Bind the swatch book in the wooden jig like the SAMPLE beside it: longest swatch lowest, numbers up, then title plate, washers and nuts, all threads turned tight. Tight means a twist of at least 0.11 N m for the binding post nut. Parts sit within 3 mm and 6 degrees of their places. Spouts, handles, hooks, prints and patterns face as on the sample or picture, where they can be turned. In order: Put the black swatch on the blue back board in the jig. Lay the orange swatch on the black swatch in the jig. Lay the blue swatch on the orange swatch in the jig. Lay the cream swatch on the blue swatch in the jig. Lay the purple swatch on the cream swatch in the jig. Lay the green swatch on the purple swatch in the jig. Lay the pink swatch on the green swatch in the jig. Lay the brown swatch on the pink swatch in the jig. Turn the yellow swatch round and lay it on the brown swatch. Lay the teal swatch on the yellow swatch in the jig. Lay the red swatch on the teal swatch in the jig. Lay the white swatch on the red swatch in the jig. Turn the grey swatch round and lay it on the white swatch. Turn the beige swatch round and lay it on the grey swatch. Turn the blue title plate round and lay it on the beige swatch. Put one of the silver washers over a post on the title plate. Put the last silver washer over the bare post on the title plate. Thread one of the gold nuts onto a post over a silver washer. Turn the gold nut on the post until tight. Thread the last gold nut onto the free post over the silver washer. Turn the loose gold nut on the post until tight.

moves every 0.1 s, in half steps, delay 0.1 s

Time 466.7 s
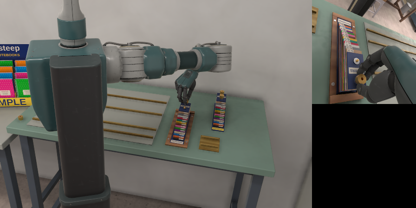C529 R541673578501600500420501439011t512533624i524561625m506559625r490543556l478542551e560598520

R500498496501610503500
R500498496502610501500
R500498496502608501500t508513496i498493497
R498498495501608503500e520468417
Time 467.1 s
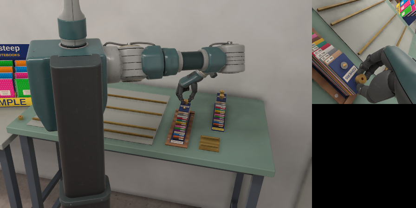C529 R542673578501600499401501515012t512533623i524561625m506559625r490543556l478542551e566592503

R498500495501608503500
R498498495502594501500
R497498497502572501500t508511497i499493498e503472458
R498498499502544501500t501505499i500498500m500497499
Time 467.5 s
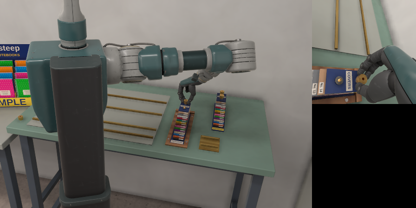C529 R541673577500600500432500574012t515533624i523560625m506561625r490543556l478542551e568585490

Rt497500500i500501500m500499500
Rt497499500i500502500m500500499
Rt498498500i500503500m500501500
Rt499498499i500503500m500501499
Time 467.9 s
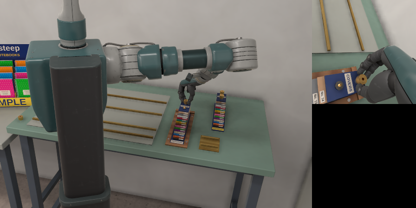C529 R541673577500600500438500579016t512531624i524563625m506562625r490543556l478542551e568584489

Rt500497500i500503500m500502500
Rt500498500m500502500
Ri499500500m500503500r500499501l500500501
R498496499500480500500t501499500i500501500r500498504l500498504
R498494499500456500500t502498500m500502500r500499503l500499503
